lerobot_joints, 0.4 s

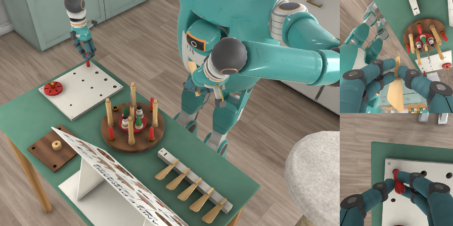R joints 45 105 -57 118 96 -59 -66, 329 -437 54, 0 7 -100, -5 100 7, 2, tips 0 -10 146, 12 9 147, -12 10 146. L joints 104 70 -68 87 -45 98 13, 432 174 337, -29 -41 -86, 81 -59 0, 1, tips 0 10 145, 12 -8 146, -12 -8 147. Torso joints 471. Base. Camera 1012 501 976, -54 -39 -75, -62 78 4
{"right_j1.pos": 44.6, "right_j2.pos": 105.2, "right_j3.pos": -57.1, "right_j4.pos": 118.1, "right_j5.pos": 96.5, "right_j6.pos": -59.3, "right_j7.pos": -66.3, "right_grip.pos": 2, "right_thumb_x.pos": 0.0, "right_thumb_y.pos": -9.8, "right_thumb_z.pos": 145.5, "right_index_x.pos": 11.5, "right_index_y.pos": 9.0, "right_index_z.pos": 146.8, "right_middle_x.pos": -11.5, "right_middle_y.pos": 10.2, "right_middle_z.pos": 146.2, "left_j1.pos": 103.9, "left_j2.pos": 69.6, "left_j3.pos": -67.6, "left_j4.pos": 87.2, "left_j5.pos": -45.4, "left_j6.pos": 98.3, "left_j7.pos": 13.1, "left_grip.pos": 1, "left_thumb_x.pos": 0.0, "left_thumb_y.pos": 9.8, "left_thumb_z.pos": 145.2, "left_index_x.pos": 11.5, "left_index_y.pos": -8.5, "left_index_z.pos": 146.5, "left_middle_x.pos": -11.5, "left_middle_y.pos": -8.2, "left_middle_z.pos": 146.7, "t1.pos": 470.7, "forward.pos": 0.0, "left.pos": 0.0, "turn_left.pos": 0.0}

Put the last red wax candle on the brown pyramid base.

{"right_j1.pos": 52.5, "right_j2.pos": 101.6, "right_j3.pos": -53.6, "right_j4.pos": 121.3, "right_j5.pos": 97.1, "right_j6.pos": -69.2, "right_j7.pos": -57.8, "right_grip.pos": 0, "right_thumb_x.pos": 0.0, "right_thumb_y.pos": -2.3, "right_thumb_z.pos": 142.6, "right_index_x.pos": 11.5, "right_index_y.pos": 2.7, "right_index_z.pos": 144.7, "right_middle_x.pos": -11.5, "right_middle_y.pos": 5.6, "right_middle_z.pos": 144.2, "left_j1.pos": 103.9, "left_j2.pos": 69.6, "left_j3.pos": -67.6, "left_j4.pos": 87.1, "left_j5.pos": -45.5, "left_j6.pos": 98.3, "left_j7.pos": 13.0, "left_grip.pos": 0, "left_thumb_x.pos": 0.0, "left_thumb_y.pos": -0.5, "left_thumb_z.pos": 140.7, "left_index_x.pos": 11.5, "left_index_y.pos": -0.7, "left_index_z.pos": 143.4, "left_middle_x.pos": -11.5, "left_middle_y.pos": 1.7, "left_middle_z.pos": 142.0, "t1.pos": 470.8, "forward.pos": -0.1, "left.pos": 0.0, "turn_left.pos": 0.0}
